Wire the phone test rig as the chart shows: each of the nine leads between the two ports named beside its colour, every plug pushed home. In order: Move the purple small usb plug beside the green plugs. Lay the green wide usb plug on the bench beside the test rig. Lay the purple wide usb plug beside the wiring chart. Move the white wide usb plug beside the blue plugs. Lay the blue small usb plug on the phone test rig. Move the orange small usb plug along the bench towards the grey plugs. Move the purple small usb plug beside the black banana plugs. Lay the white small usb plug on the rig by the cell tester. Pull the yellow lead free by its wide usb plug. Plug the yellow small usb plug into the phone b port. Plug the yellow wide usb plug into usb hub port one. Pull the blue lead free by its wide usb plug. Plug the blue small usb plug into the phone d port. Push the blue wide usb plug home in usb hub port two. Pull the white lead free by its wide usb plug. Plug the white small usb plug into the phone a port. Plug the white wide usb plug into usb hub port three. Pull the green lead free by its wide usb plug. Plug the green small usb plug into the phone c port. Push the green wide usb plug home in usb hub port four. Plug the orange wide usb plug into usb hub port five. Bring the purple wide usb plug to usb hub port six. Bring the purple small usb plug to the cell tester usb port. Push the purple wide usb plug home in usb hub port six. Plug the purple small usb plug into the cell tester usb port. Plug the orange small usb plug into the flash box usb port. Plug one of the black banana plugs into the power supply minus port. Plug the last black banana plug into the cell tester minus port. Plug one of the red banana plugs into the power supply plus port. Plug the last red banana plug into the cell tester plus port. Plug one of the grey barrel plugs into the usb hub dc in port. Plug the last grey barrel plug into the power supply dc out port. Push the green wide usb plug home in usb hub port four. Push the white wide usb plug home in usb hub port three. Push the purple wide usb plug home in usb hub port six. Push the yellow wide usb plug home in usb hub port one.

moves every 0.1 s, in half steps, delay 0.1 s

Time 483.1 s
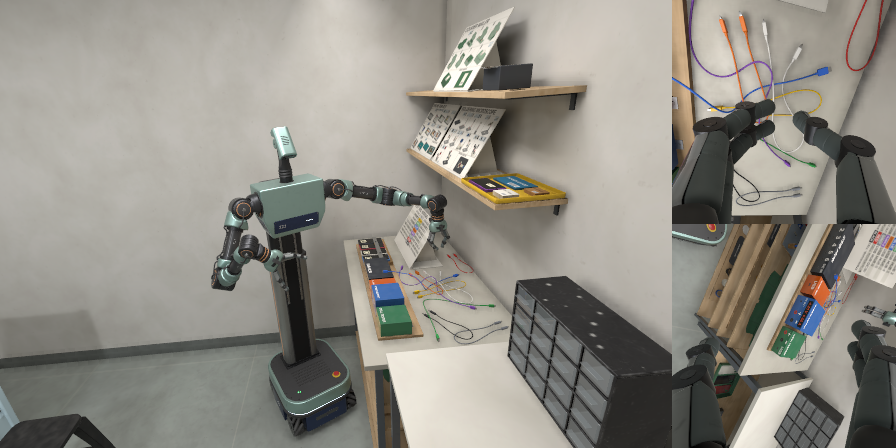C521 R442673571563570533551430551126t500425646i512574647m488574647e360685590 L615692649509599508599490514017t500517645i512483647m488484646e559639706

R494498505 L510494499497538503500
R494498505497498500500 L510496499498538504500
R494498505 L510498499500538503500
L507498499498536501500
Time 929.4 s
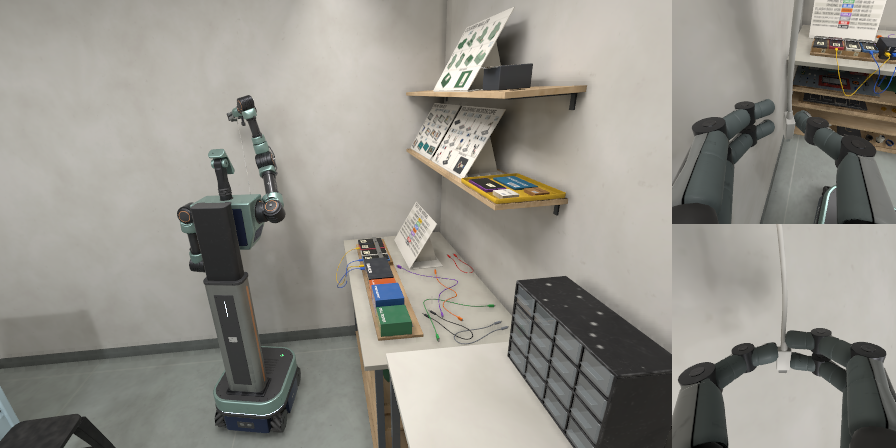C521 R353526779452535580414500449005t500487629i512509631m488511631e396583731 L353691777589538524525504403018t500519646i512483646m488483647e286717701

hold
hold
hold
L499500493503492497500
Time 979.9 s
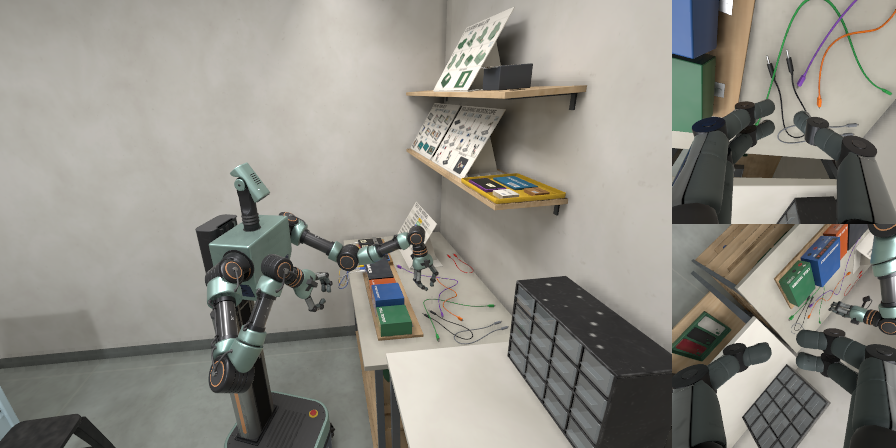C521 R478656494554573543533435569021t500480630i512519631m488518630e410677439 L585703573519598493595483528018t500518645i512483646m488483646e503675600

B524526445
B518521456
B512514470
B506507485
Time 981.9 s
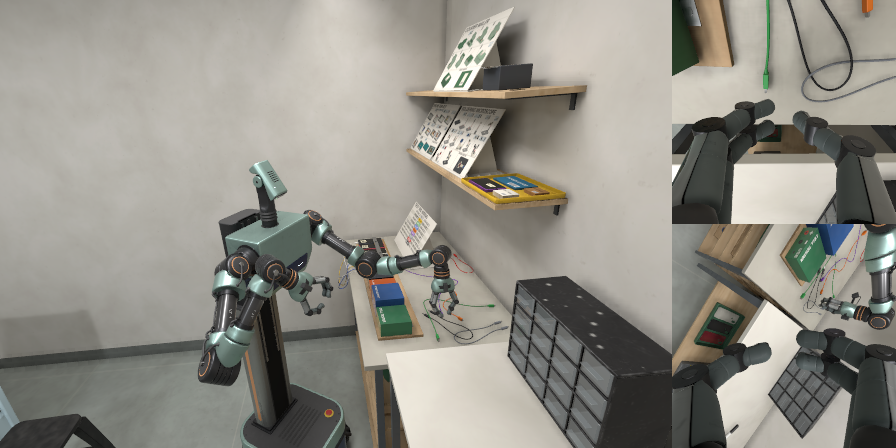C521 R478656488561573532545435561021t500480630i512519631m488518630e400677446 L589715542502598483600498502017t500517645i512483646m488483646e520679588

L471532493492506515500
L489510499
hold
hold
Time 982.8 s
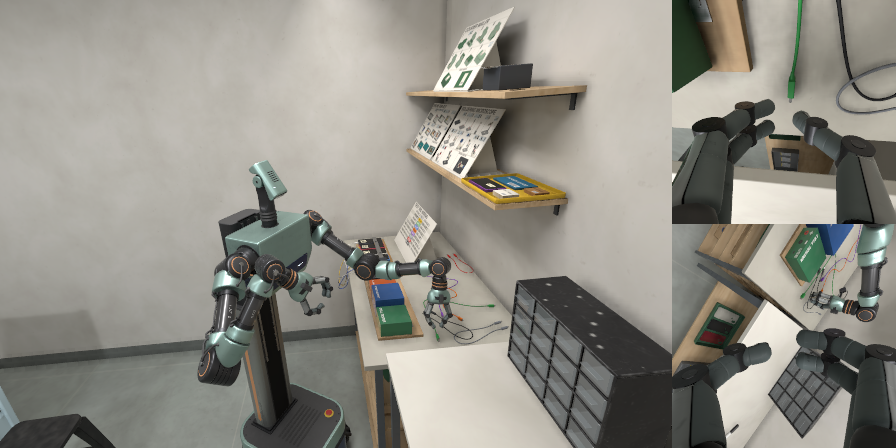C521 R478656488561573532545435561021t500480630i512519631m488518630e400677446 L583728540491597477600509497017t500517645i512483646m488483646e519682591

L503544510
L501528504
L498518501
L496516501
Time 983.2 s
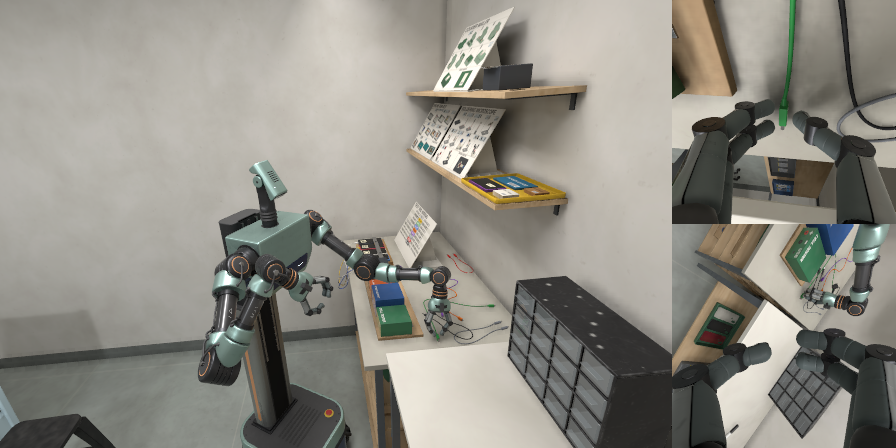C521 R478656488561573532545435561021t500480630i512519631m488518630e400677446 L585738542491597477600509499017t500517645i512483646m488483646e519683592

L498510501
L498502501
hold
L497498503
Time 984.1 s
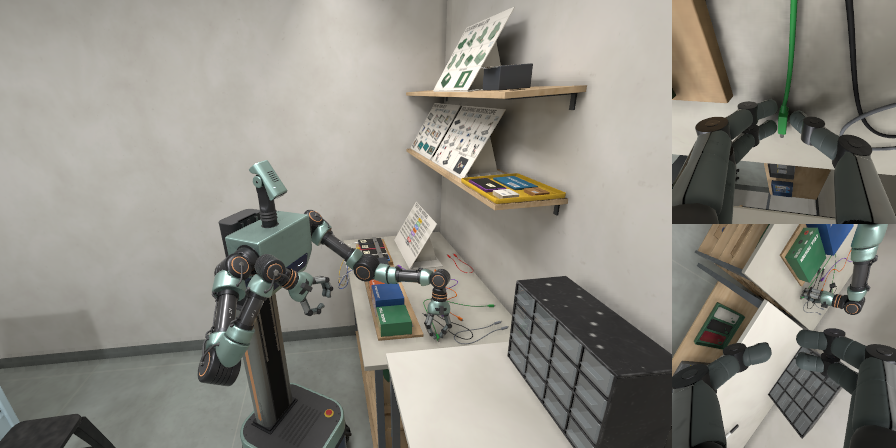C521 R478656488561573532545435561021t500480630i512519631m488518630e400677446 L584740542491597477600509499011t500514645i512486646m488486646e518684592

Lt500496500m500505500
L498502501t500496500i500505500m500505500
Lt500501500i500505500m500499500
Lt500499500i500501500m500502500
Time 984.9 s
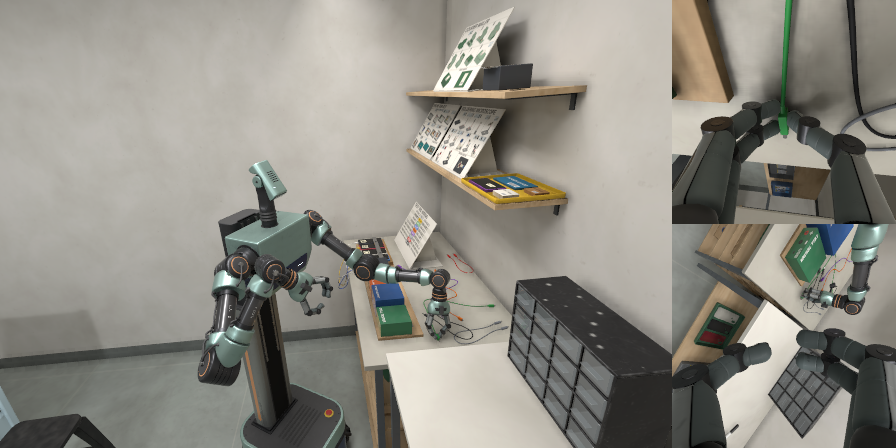C521 R478656488561573532545435561021t500480630i512519631m488518630e400677447 L584740542491597477600509499003t500510645i512489646m488490647e518684592

hold
hold
hold
hold
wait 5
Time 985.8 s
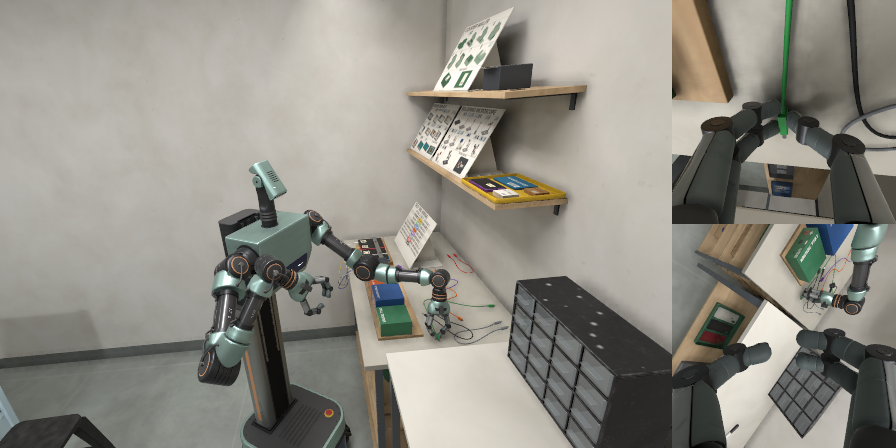C521 R478656488561573532545435561021t500480630i512519631m488518630e400677447 L584741542491597477600509499002t500509645i512490646m488490647e518684592

hold
hold
hold
L500500503
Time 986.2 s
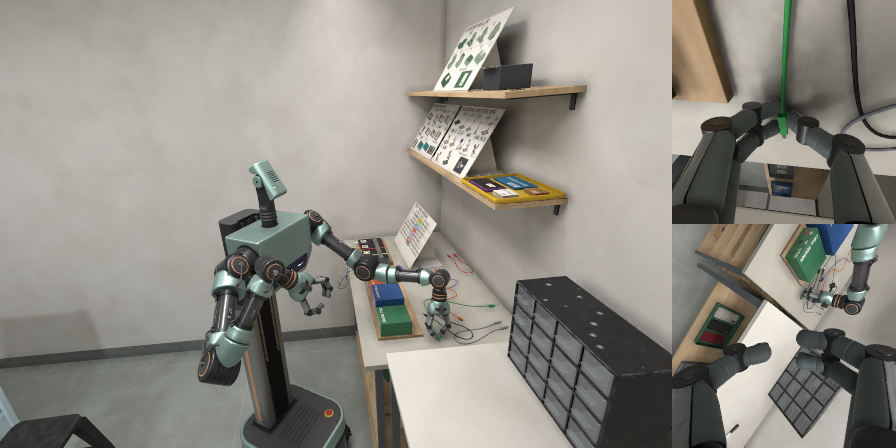C521 R478656488561573532545435561021t500480630i512519631m488518630e400677446 L584741542491597477600509499002t500509645i512490646m488490647e518684592

L500498503
L500496503
L498494501t500484492i500512495m500514494
L497490503t500487494i500510496m500512495
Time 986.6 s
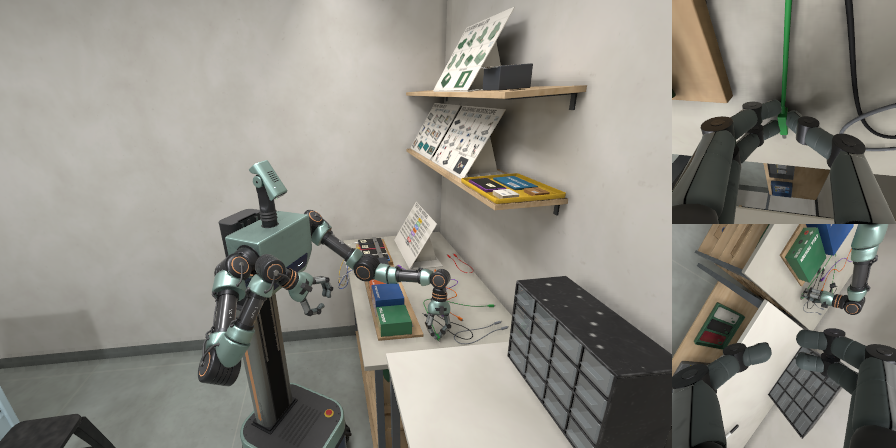C521 R478656488561573532545435561021t500480630i512519631m488518630e400677446 L585740542491597477600509499002t500509645i512490646m488490647e518684592

L497486503
L497482503
L498478501
L497472505
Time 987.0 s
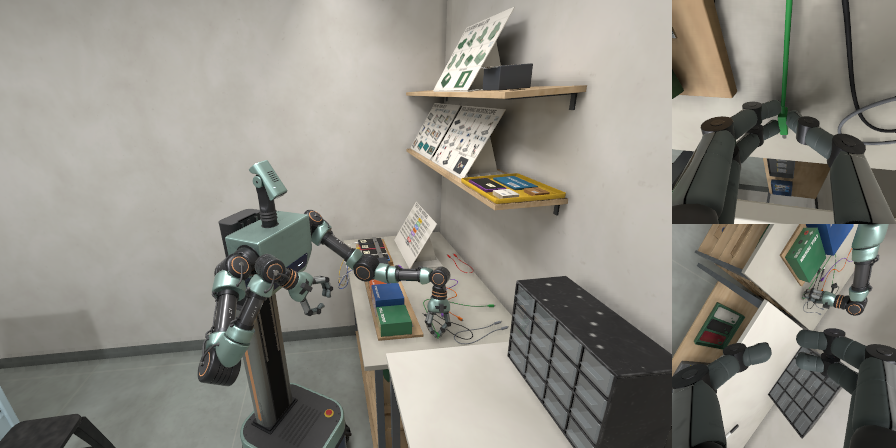C521 R478656488561573532545435561021t500480630i512519631m488518630e400677446 L584738542491597477600509500003t500510645i512489646m488490647e518684592

L496464511498500501500
L492458522495500504500
L490450535489500506500
L487444550483500511500t500486493i500511496
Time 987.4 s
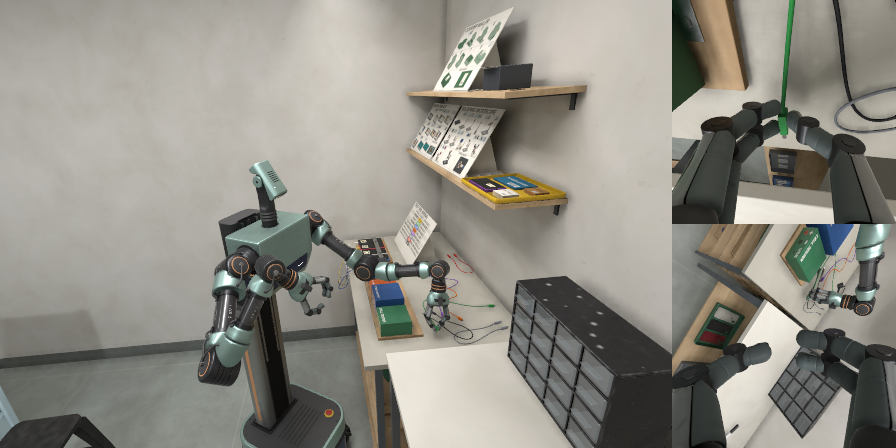C521 R478656488561573532545435561021t500480630i512519631m488518630e400677446 L583730545490596475599510499003t500510645i512489646m488490647e518685594

L483444558477498514500t500484492i500512495m500514494
L483440561472494513500t500483491i500514494m500515493
L482440557469492510500t500482491m500516493
L484440555470488499500
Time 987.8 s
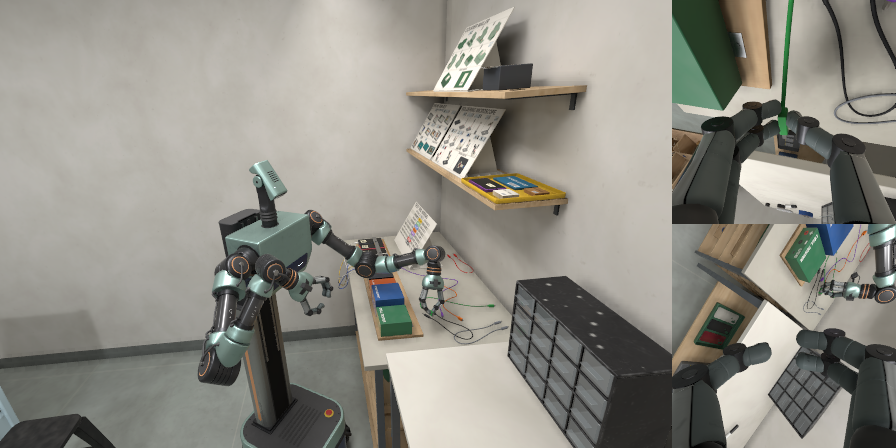C521 R478656488561573532545435561021t500480630i512519631m488518630e400677446 L580718556484589458598518500002t500509645i512490646m488490647e520689608

L482444554474482491500i500514494
L480450548479478484500
L481456539484476477500
L483464533488478473500
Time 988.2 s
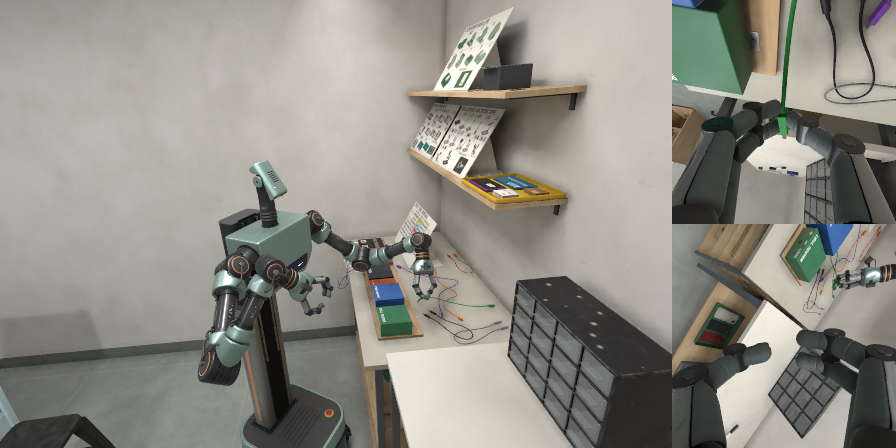C521 R478656488561573532545435561021t500480630i512519631m488518630e400677446 L577707566498582442599510511002t500509645i512490646m488490647e516693631

L485470528493478472500
L486474524494478471500t500484492i500512495m500514494
L488474523494476471500t500486493i500511495m500513494
L488476523493476470500t500487494i500510496m500512495
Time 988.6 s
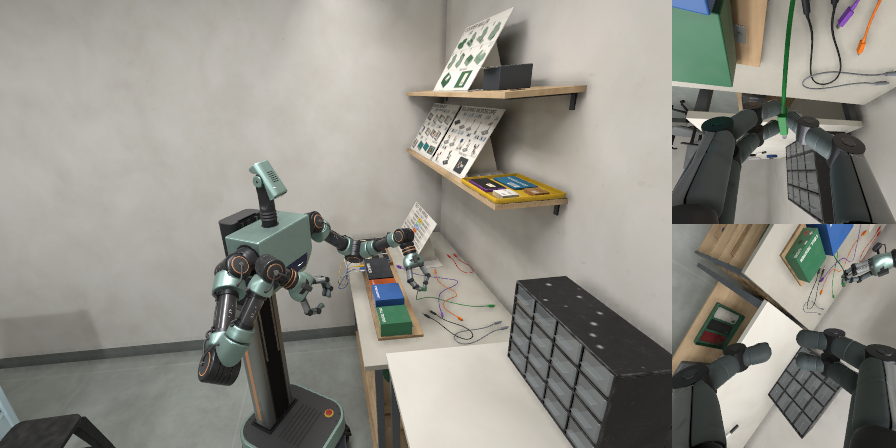C521 R478656488561573532545435561021t500480630i512519631m488518630e400677447 L575701572525576440596490527002t500509645i512490646m488490647e508692651

L488478520493478470500
L488478520494478468500
L488480520494480471500
L487482519494480471500
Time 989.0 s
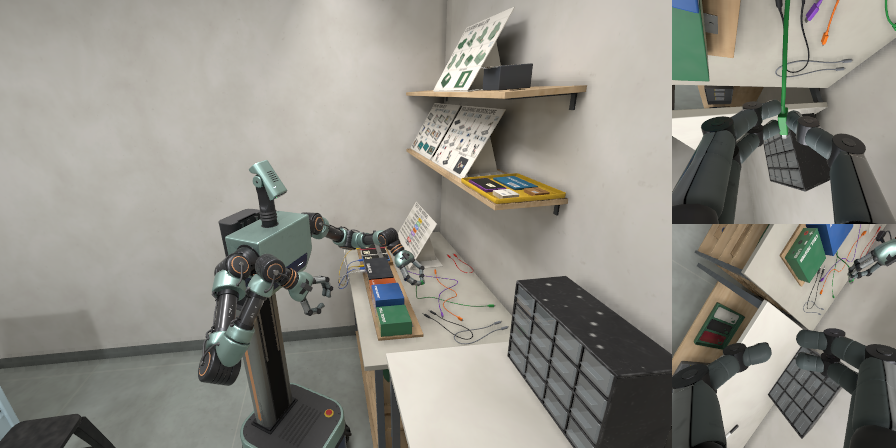C521 R478656488561573532545435561021t500480630i512519631m488518630e400677447 L573696576551565444585471543003t500510645i512490646m488490647e501683670

L488480517493480470500
L488480517492480468500
L487482516493480470500
L491486510495488481500
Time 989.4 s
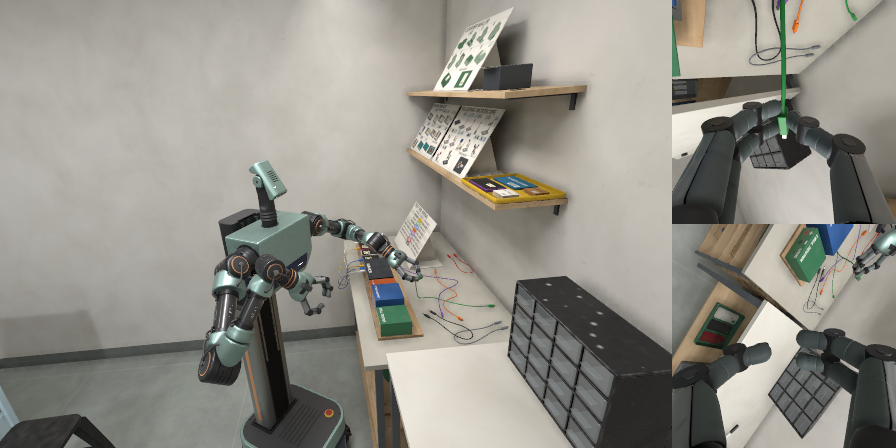C521 R478656488561573532545435561021t500480630i512519631m488518630e400677447 L572692580571549449570456556003t500510645i512490646m488490647e497673680

hold
hold
L500500503500498500500
L498498501
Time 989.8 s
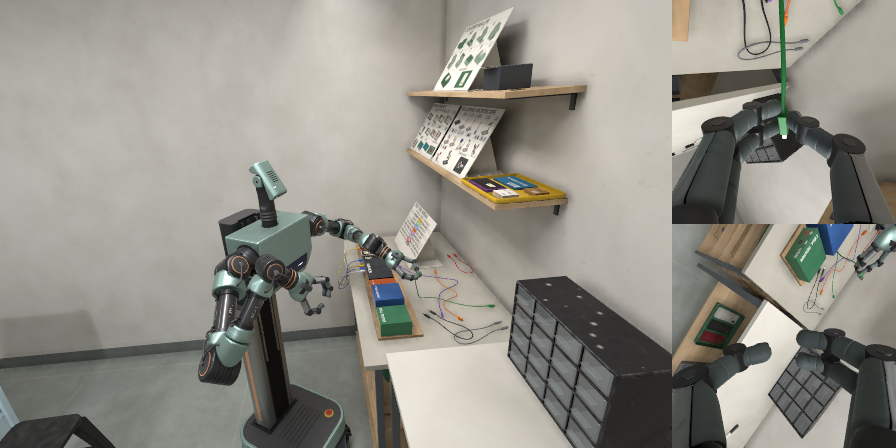C521 R478656488561573532545435561021t500480630i512519631m488518630e401677447 L571691581575545451566454559003t500510645i512490646m488490647e495672681

hold
hold
L494492508497492487500
L490484516494484474500
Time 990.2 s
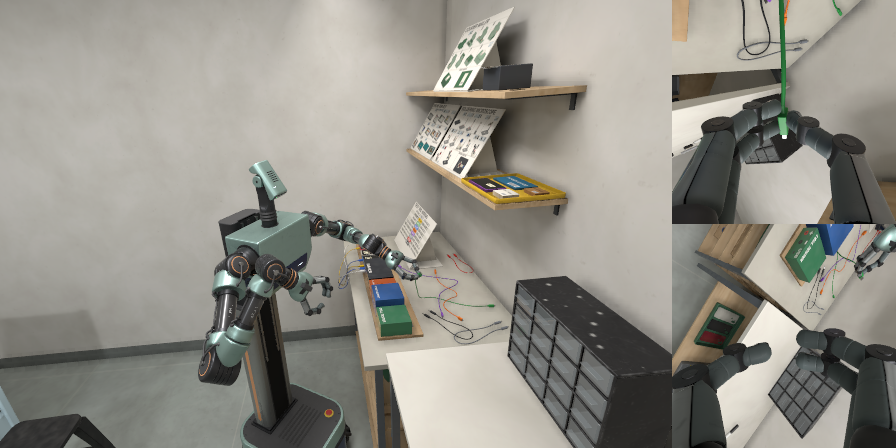C521 R478656488561573532545435561021t500480630i512519631m488518630e401677447 L571690581576544452565453560003t500510645i512490646m488490647e495674681

L487480519492482468500i500511496
L488480517490482466500i500510496
L490480519490480466500i500511496m500513495
L489478522490480466500t500486493
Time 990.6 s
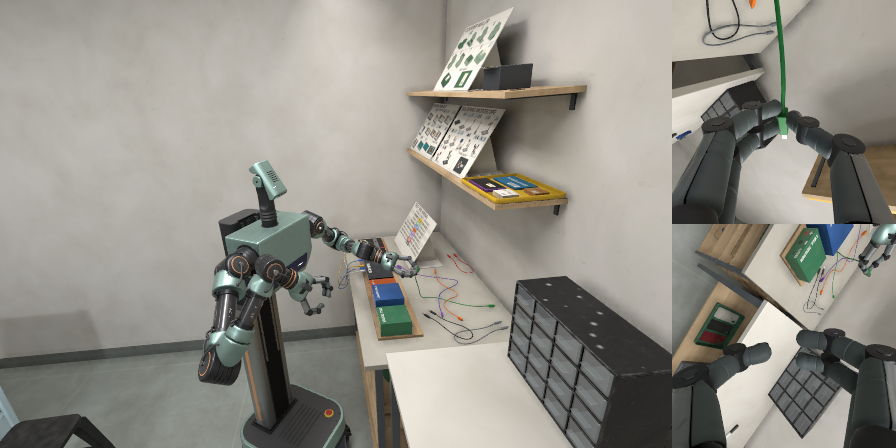C521 R478656488561573532545435561021t500480630i512519631m488518630e401677447 L570687584589522461545445571003t500510645i512490646m488490647e484686678

L489476522490480466500t500487494i500510496m500512495
L488478523492480468500t500485493i500512495m500514494
L488478523492480468500t500487494i500510496m500512495
L486476524492482465500
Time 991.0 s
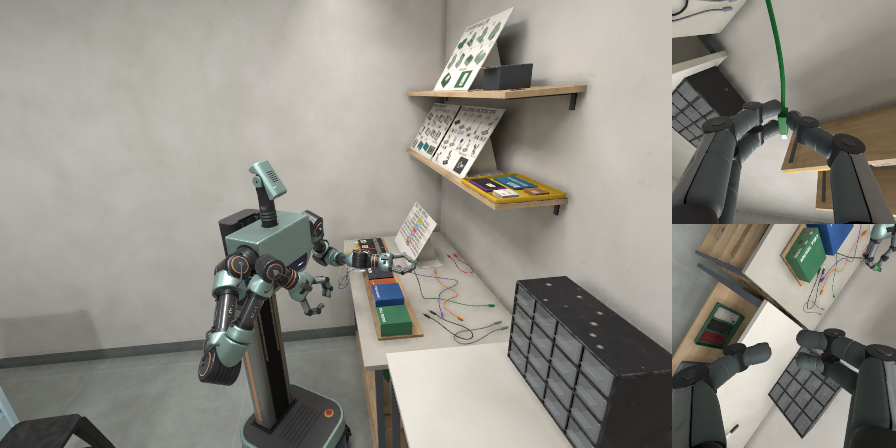C521 R478656488561573532545435561021t500480630i512519631m488518630e401677447 L568681589596498474521442579003t500510645i512490646m488490647e467701667

L486472527493480467500
L484468531492478468500t500486493i500511495m500513494
L481464534491476471500t500487494i500510496m500512495
L479462538494474471500
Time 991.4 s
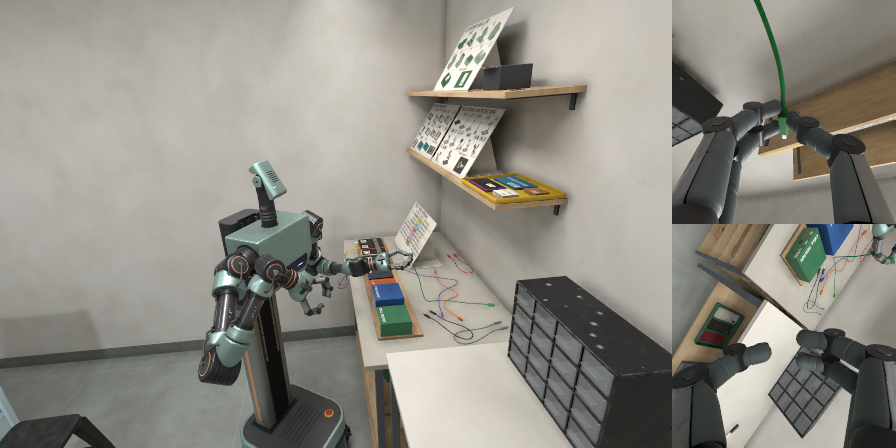C521 R478656488561573532545435561021t500480630i512519631m488518630e401677447 L565675595596475489496445583003t500510645i512490646m488490647e455708657

L478456542494472474500
L476452543494470477500
L475448545493466480500
L475446545493466482500
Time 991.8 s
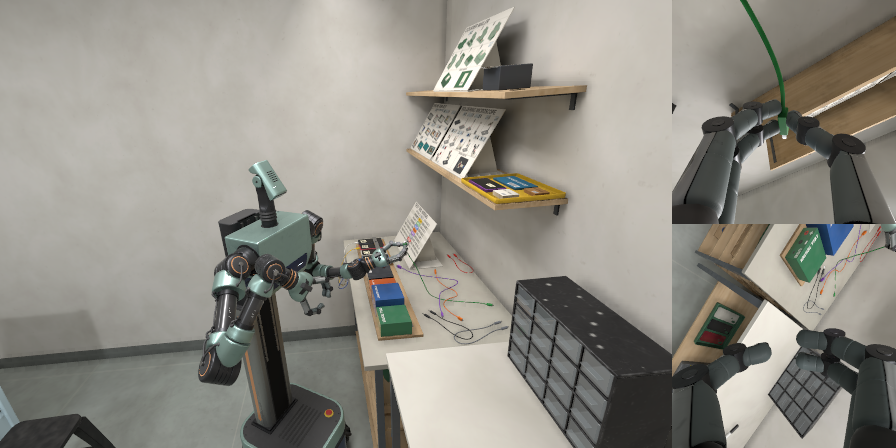C521 R478656488561573532545435561021t500480630i512519631m488518630e401677447 L560666604591459510469452582003t500510645i512490646m488490647e449712648

L476448540492468484500
L477450538491470486500
L479452531490474488500
L481454527490476488500
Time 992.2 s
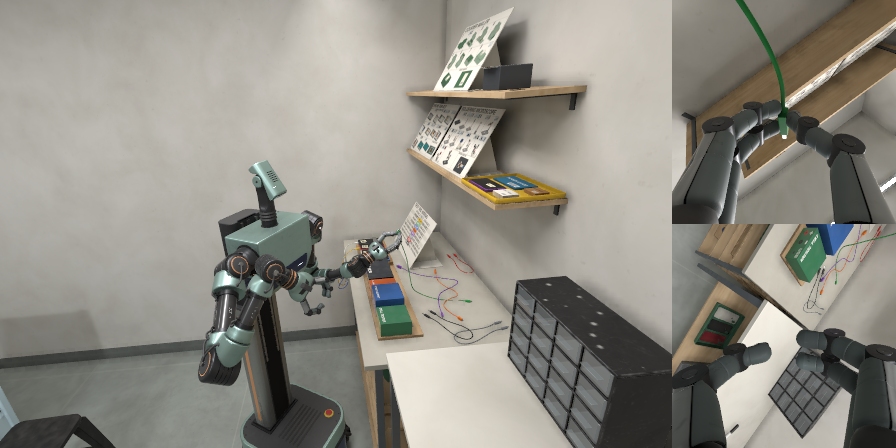C521 R478656488561573532545435561021t500480630i512519631m488518630e401677447 L555655612581451532447460575003t500510645i512490646m488490647e449715638

L482458523490480488500
L485462520491482486500
L486464517491486486500
L487470516491488489500
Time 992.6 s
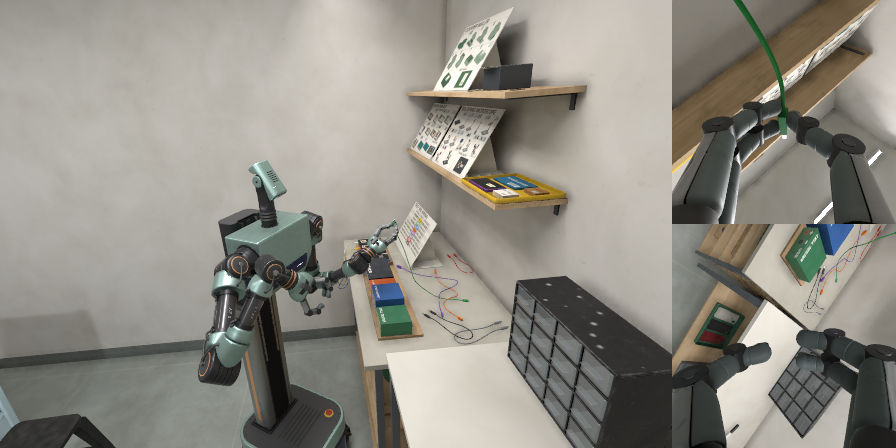C521 R478656488561573532545435561021t500480630i512519631m488518630e401677447 L552647617571447546433471569003t500510645i512490646m488490647e452717628

L487474513492492491500
L489478512496494493500
L492482509498494494500
L494486508496496495500
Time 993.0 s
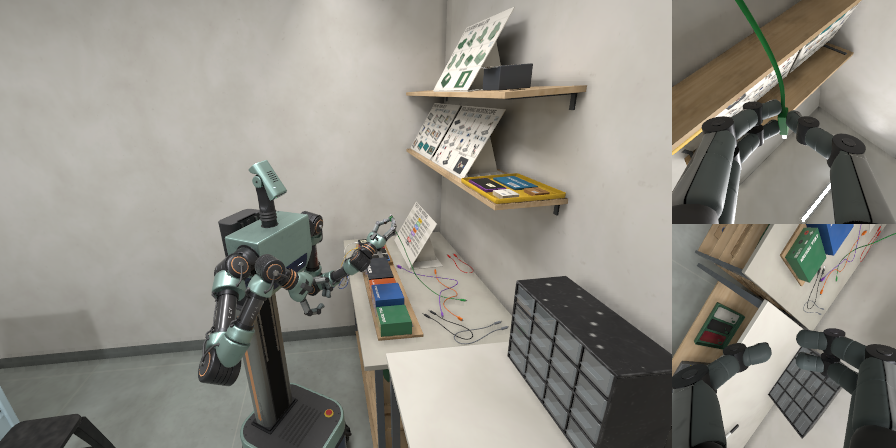C521 R478656488561573532545435561021t500480630i512519631m488518630e401677447 L550642619565444552428478566003t500510645i512490646m488490647e455718624

hold
hold
hold
hold
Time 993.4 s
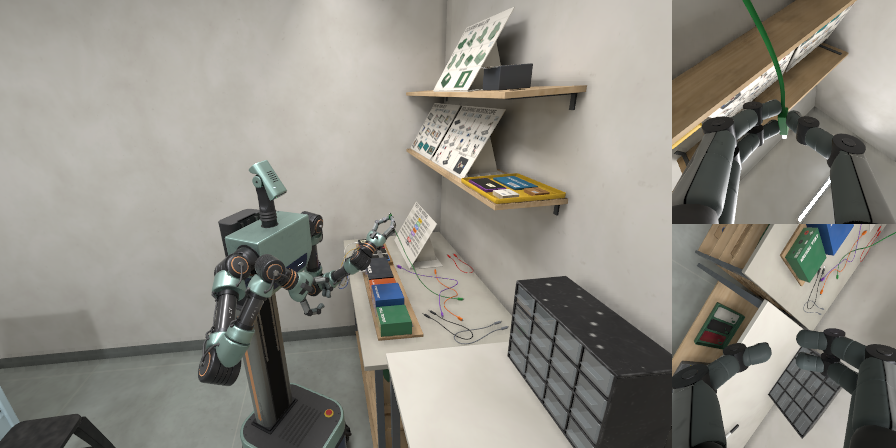C521 R478656488561573532545435561021t500480630i512519631m488518630e401677447 L549640620563444554427480565003t500510645i512490646m488490647e456718623

hold
hold
hold
hold
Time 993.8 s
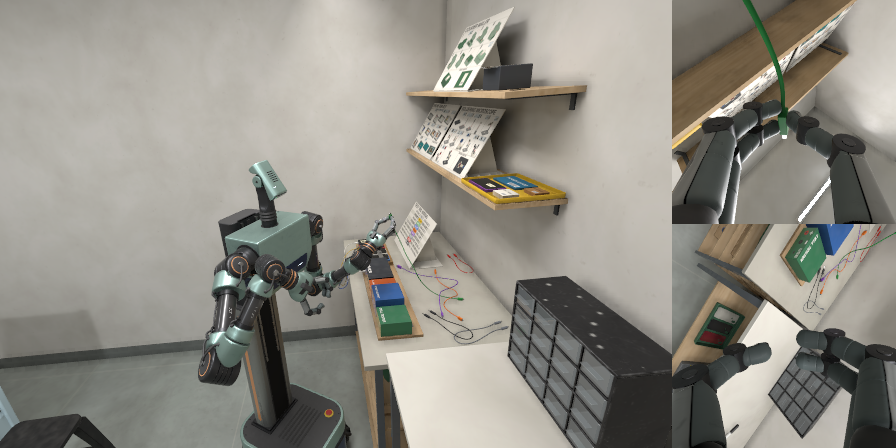C521 R478656488561573532545435561021t500480630i512519631m488518630e401677447 L549641620563444554427480565003t500510645i512490646m488490647e456718623

L498494501
L497490503
L495486504
L493482504
L485478504
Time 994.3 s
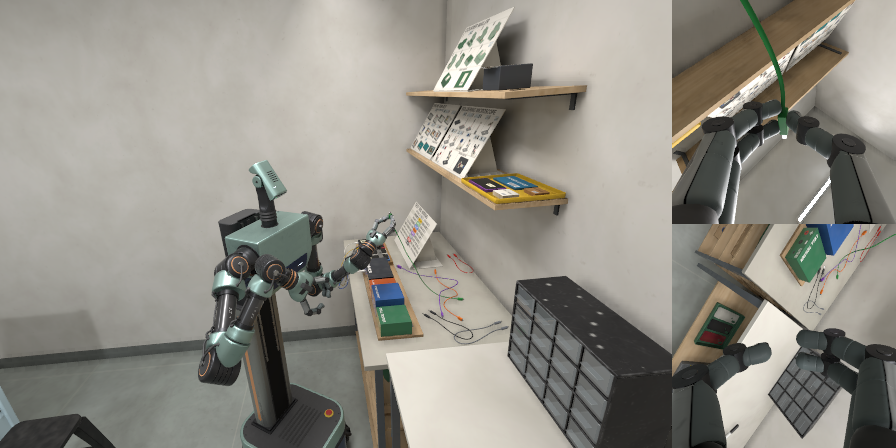C521 R478656488561573532545435561021t500480630i512519631m488518630e401677447 L549639620563444554427480565003t500510645i512490646m488490647e457718622

L481478505500498497500
L481482505499492493500
L483484504500488487500
L487488503497484484500
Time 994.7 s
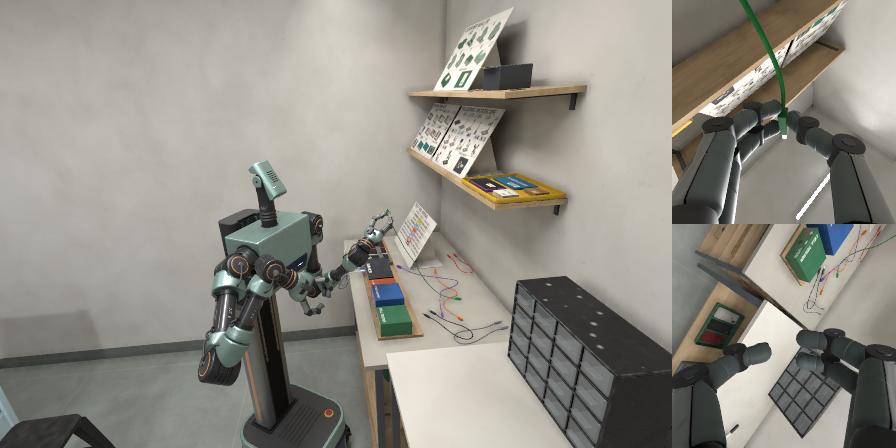C521 R478656488561573532545435561021t500480630i512519631m488518630e401677447 L546635620561443555425482564003t500510645i512490646m488490647e456718618

L490490503496482480500
L490492503495480478500
L488492505494478477500
L488490505491478476500
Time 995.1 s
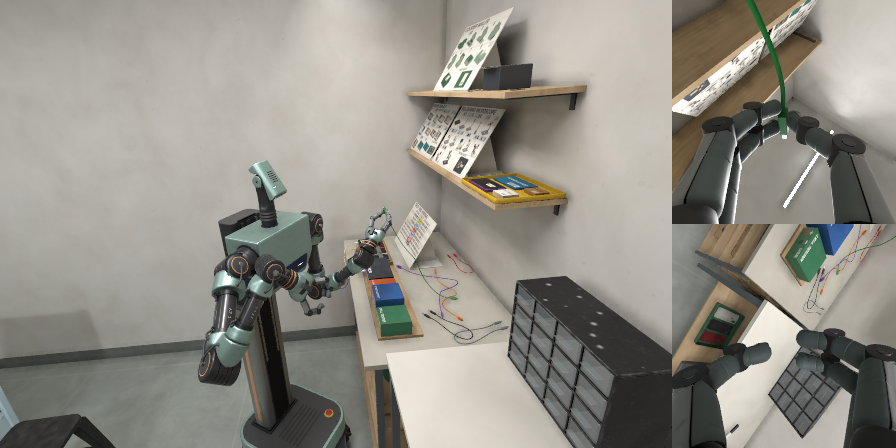C521 R478656488561573532545435561021t500480630i512519631m488518630e401677447 L543633621545437563416494554003t500510645i512490646m488490647e461718614

L488490502490476475500
L488490502487476475500
L490490503485476476500
L488490505484478474500
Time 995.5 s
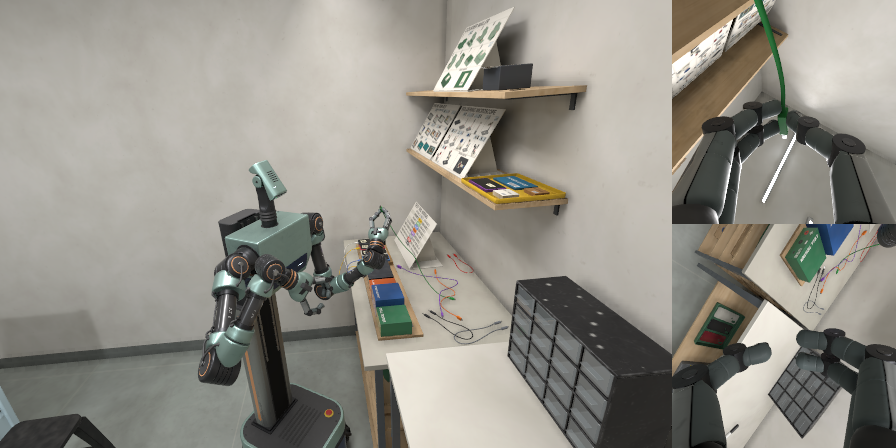C521 R478656488561573532545435561021t500480630i512519631m488518630e401677447 L540631621522437574409513538003t500510645i512490646m488490647e473716610

L488490505481478474500
L488488505478478477500
L487486503478480480500
L485486504475482479500
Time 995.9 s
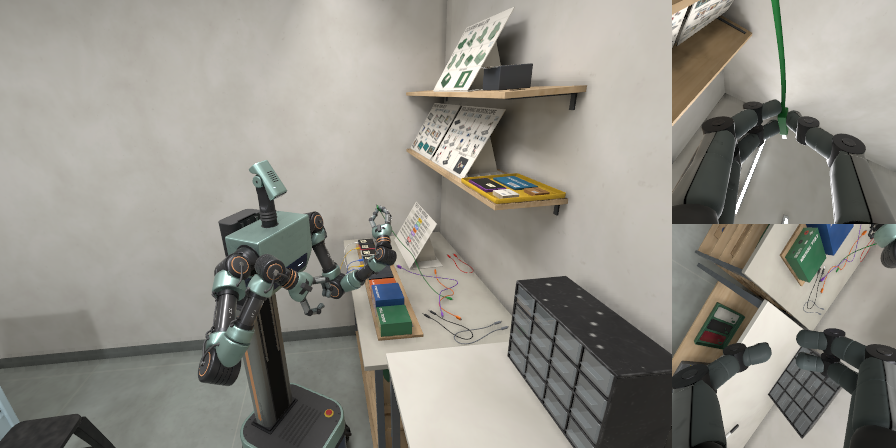C521 R478656488561573532545435561021t500480630i512519631m488518630e400677447 L538629622498445584408534520003t500510645i512490646m488490647e486712605

L485484504472484482500
L484482506467488486500
L481480505465494490500
L481476505466500497500
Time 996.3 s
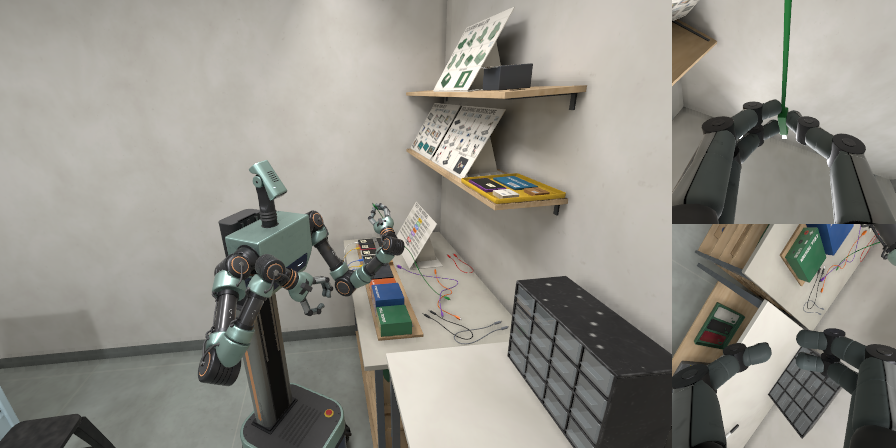C521 R478656488561573532545435561021t500480630i512519631m488518630e400677447 L535627622482464592412548501003t500510645i512490646m488490647e497704597

L481476505469504503500
L484476506473508505500
L488476505478512508500
L491474505482512510500
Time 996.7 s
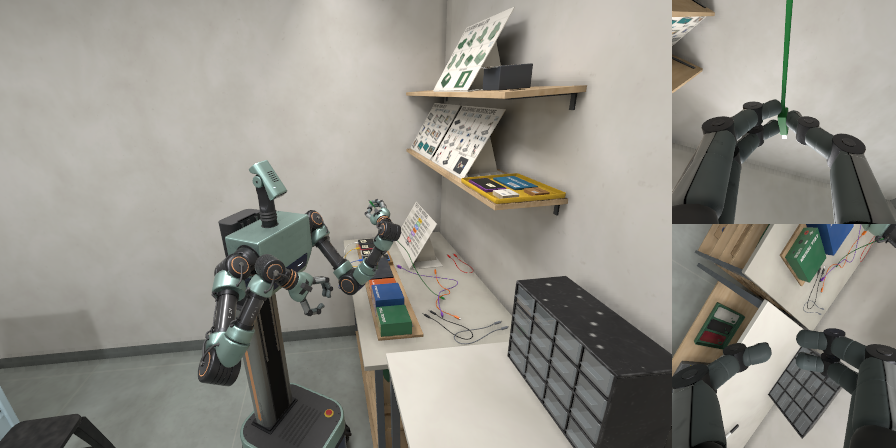C521 R478656488561573532545435561021t500480630i512519631m488518630e400677447 L531623623484486598412547492003t500510645i512490646m488490647e502697586

L491474505485512510500
L492472506488508507500
L494472505491504508500
L495474504
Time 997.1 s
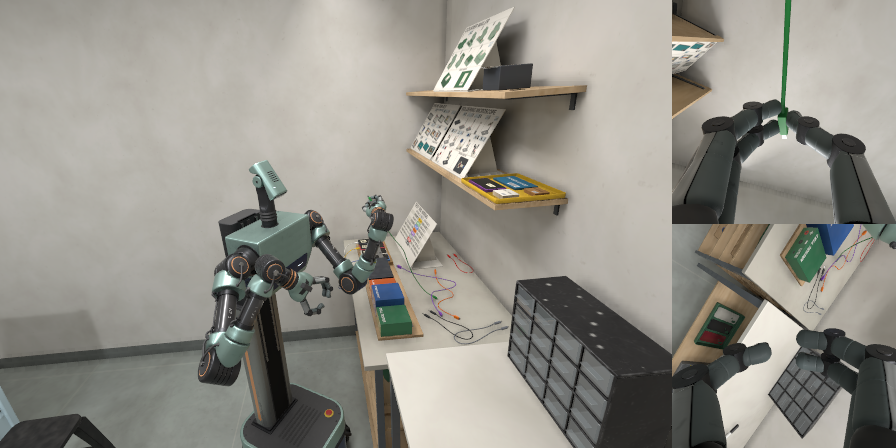C521 R478656488561573532545435561021t500480630i512519631m488518630e400677447 L530618623492497600409540494003t500510645i512490646m488490647e503691578

L497478505498498504500
L497484505
L498488504500496500500
hold
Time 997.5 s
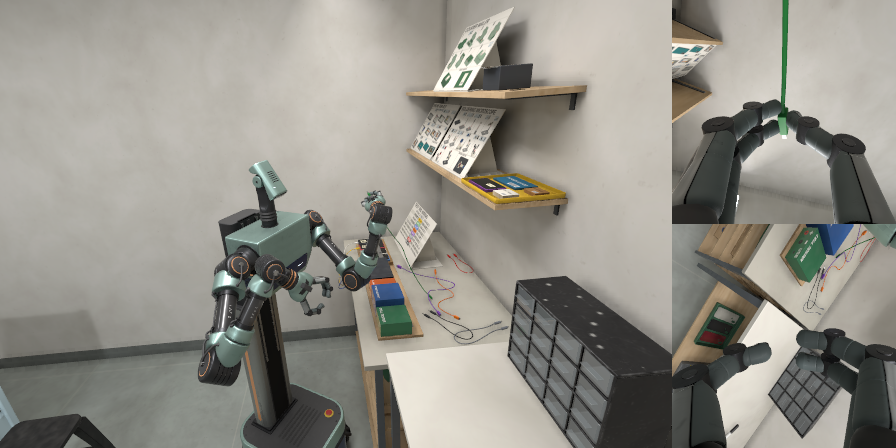C521 R478656488561573532545435561021t500480630i512519631m488518630e400677447 L529613624492499600407537493003t500510645i512490646m488490647e506687577

L497496503
hold
hold
hold
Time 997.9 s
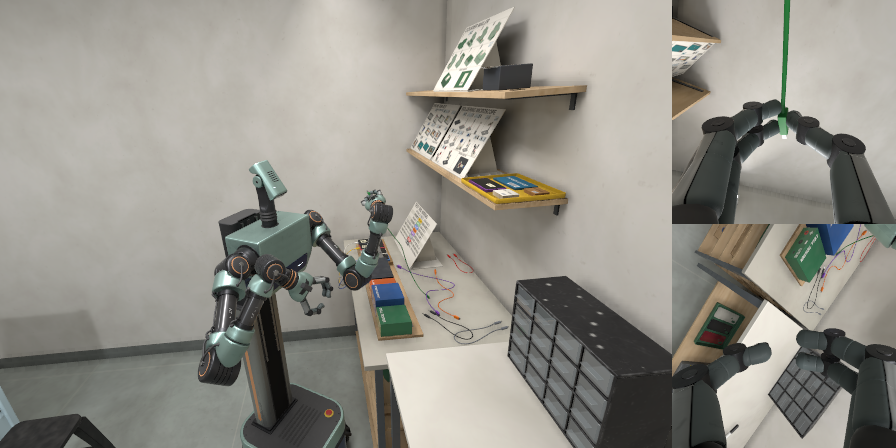C521 R478656488561573532545435561021t500480630i512519631m488518630e400677447 L529612624491499600408537492003t500510645i512490646m488490647e507686577

hold
hold
hold
hold
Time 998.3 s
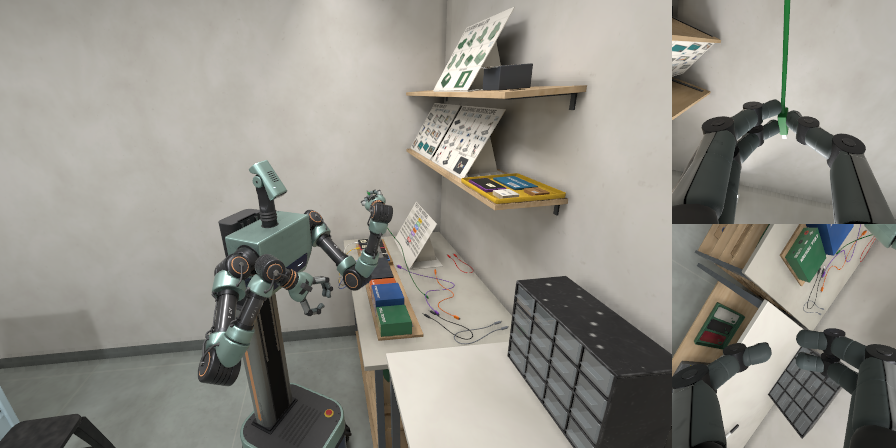C521 R478656488561573532545435561021t500480630i512519631m488518630e400677447 L529612624491499600408537492003t500510645i512490646m488490647e507686577

hold
hold
hold
hold
